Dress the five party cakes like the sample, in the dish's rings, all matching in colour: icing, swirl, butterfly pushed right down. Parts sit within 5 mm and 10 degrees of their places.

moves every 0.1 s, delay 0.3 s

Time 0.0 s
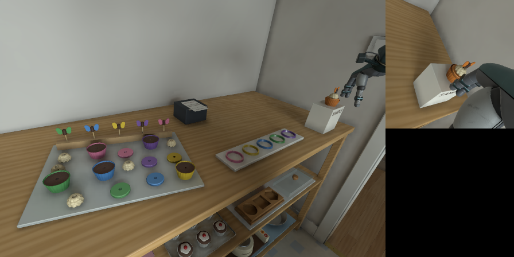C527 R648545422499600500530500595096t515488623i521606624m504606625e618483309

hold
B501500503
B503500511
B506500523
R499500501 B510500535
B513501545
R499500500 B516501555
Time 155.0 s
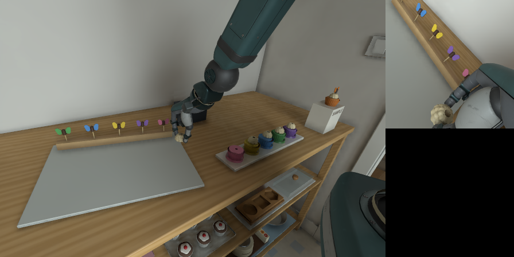C527 R502571381499600500441500580017t515525624i515569625m507545565e552445321

R560502509500514499500
R556503508500514499500t502506498
R549505507500512499500
R537507506500510499500
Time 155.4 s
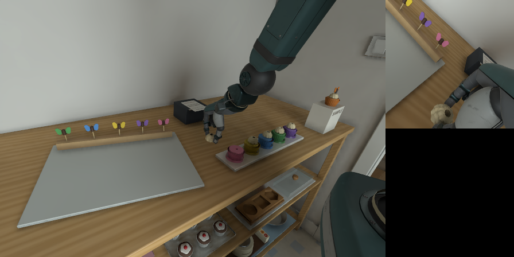C527 R526571384499600500457500590017t515525624i515569625m507545565e561442320

R526509505500507499500
R515506503
R507503502
hold
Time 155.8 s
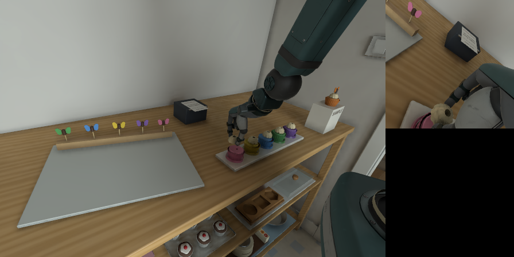C527 R541574386499600500470500596017t516525624i515569625m507545565e565442322

hold
hold
hold
R500505499
R500511498
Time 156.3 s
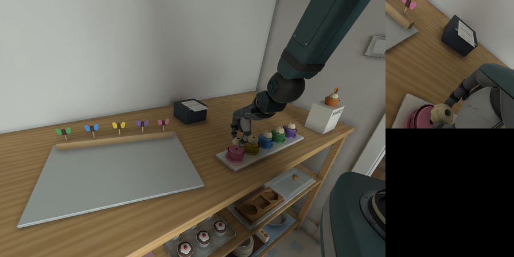C527 R542575386500600500471500596017t516525624i515569625m507545565e565443323

R500513499
R500511499
R500506499
hold
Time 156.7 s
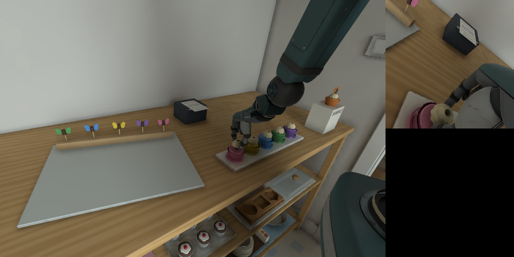C527 R543578386500600500471500596017t516525624i515569625m507545565e564444326

R500500500
hold
Rt500505499i500496499
Rt500502500i500499500
Rt500499500i500501500
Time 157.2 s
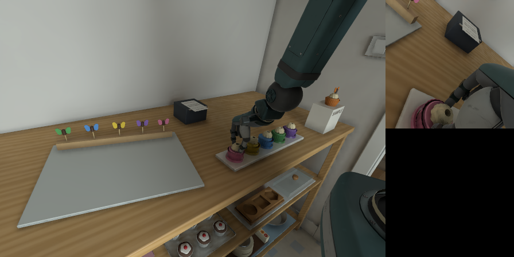C527 R543580385500600500471500596017t516525624i515569625m507545565e564445328

Rt500497500i500503500
Rt500495500i500504500
hold
Rt500497500i500503500m500499503
Rt500498500m500499506
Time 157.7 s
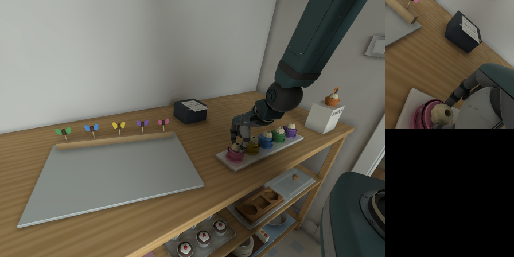C527 R543580385500600500471500596020t516523624i515571625m507545565e564445328

Rm500500506
R502496501500501500500t500498500i500501500m500500506
R505492503500502500500
R511493506500504500500
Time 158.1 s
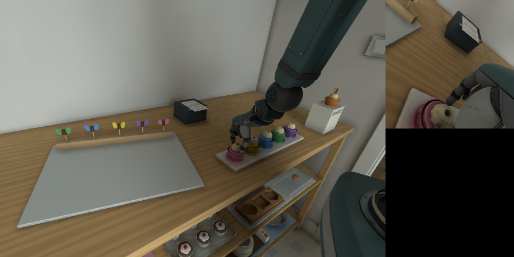C527 R543580385500600500471500596025t515519624i515575625m507544569e564445328

R517498509500505500500
R518503510500505500500
R516505508500504500500
R509507504
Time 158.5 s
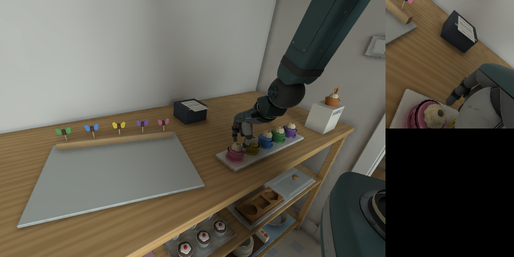C527 R546577387500600500475500597027t515518624i515576625m507544573e566444327

R505508502500501500500m499500501
R503506501500501500500
R504502500
R505500500501501500500
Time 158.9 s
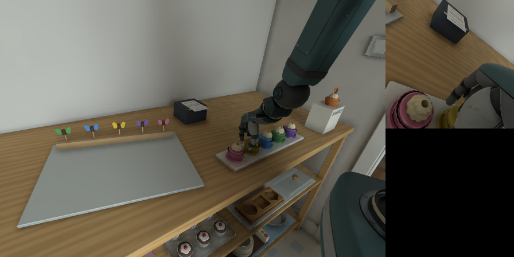C527 R551580390500600500480500598027t515518624i515576625m507544574e567446330

R504500500
R504500500500501500500
R503500500
R502500500
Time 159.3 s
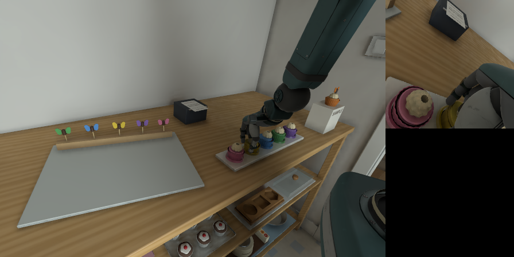C527 R552581390500600500481500598027t515518624i515576625m506544574e567446331

hold
hold
R499496502
R498494505
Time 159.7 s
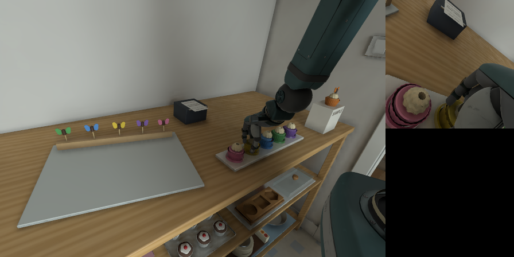C527 R553581390500600500482500598027t515518624i515576625m506544574e568446331

R499495510
R502498514500501500500
R506500515500502500500
R509500514500503500500
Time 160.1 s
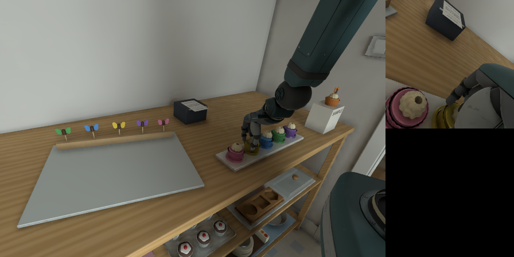C527 R553579392500600500482500598027t515518624i515576625m506544574e568446330

R512500509500504500500
R514501505500504500500
R513501502500503500500
R511501501500502500500
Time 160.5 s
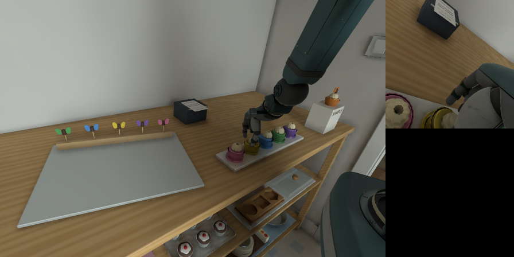C527 R556579397500600500486500599027t515518624i515576625m506544574e569447332

R507500500500502500500
hold
hold
hold
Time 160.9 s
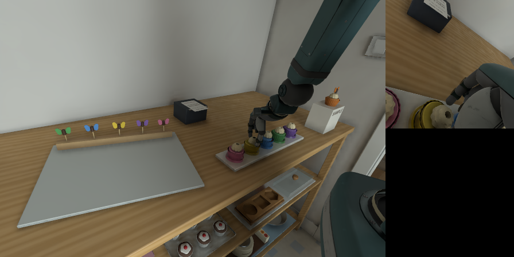C527 R560579398500600500490500599027t515518624i515576625m506544574e571447333

Rt500505500i500496500
hold
Ri500496500
Rt500503500i500496500
Rt500503500i500496500
Ri500496500
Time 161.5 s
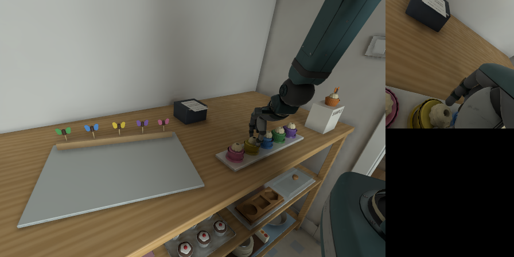C527 R560579398500600500490500599022t515522624i515573625m506544574e571447333

Rt500503500i500496500
Rt499503500i499496500
Rt500499500i499500500
Rt500503499i500496499m500500499
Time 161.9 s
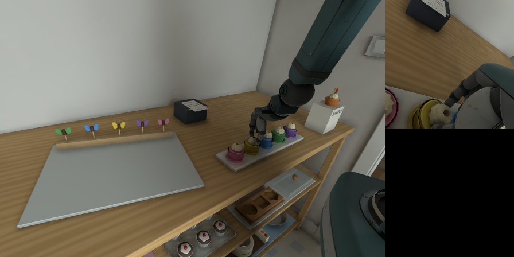C527 R560579398500600500490500599016t515525624i515568626m506544574e571447333

Rt501505499i501494498m501500497
hold
Rt500506499m500500497
R500498500m500500497
R499497500m500500497
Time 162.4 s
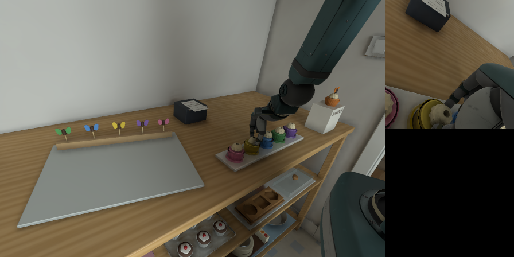C527 R560579398500600500490500599016t515525624i515567625m507544572e571447333

R498498500500499500500m500500497
R498500500
R499501500m500500497
R499502500
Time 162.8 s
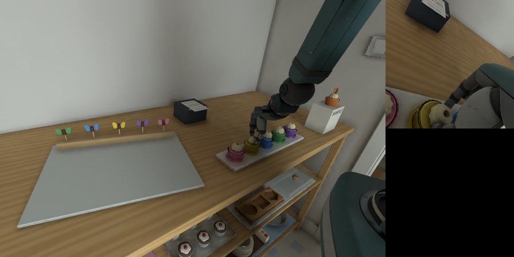C527 R560579398500600500490500599016t515525624i515567625m507544568e571447332

hold
R500501500m500501498
hold
hold
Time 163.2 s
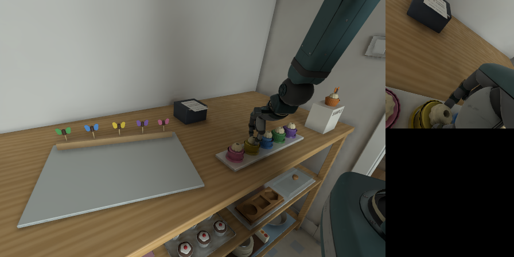C527 R559579398500600500489500599016t515525624i515567625m507544566e570447333

Rt500504499i500496499
Rt500501500i500499500
Rt500499500i500501500m500500501
Rt500497500i500503500
Rt500495500i500505500
